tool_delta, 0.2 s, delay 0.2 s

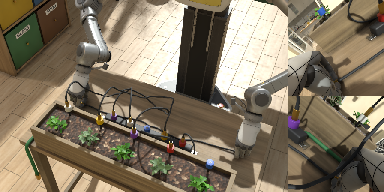R -259 1092 987, -3 100 -2, -37 -3 -93, 0, tips 18 40 121, 19 61 122, 7 47 73, -11 43 65. L 371 1092 739, 1 100 -4, 37 3 93, 0, tips 18 -41 121, 19 -62 122, 7 -47 73, -11 -44 65. Base. Camera 1097, 1 72 69, 100 -1 0

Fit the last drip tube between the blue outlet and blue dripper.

R512431491t504533481i507470477m500501496r500501497 L499532492t504468482i507531477m500500496r500498496 B500500500
